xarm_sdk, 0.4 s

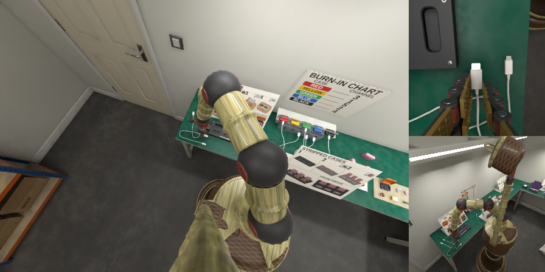R 414 368 52, 1 1 -100, -100 -1 -1, 15. Base. Camera 32 220 1092, 33 12 -93, 35 -94 0
arm.set_servo_cartesian([413.8, 367.6, 52.3, -179.5, 0.4, -89.5])
arm.set_gripper_position(94)
base.move(0.0, 0.0, 0.0)

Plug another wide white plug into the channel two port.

arm.set_servo_cartesian([409.6, 349.7, 155.2, -174.9, 3.3, -80.8])
arm.set_gripper_position(2)
base.move(0.0, 0.1, 0.0)
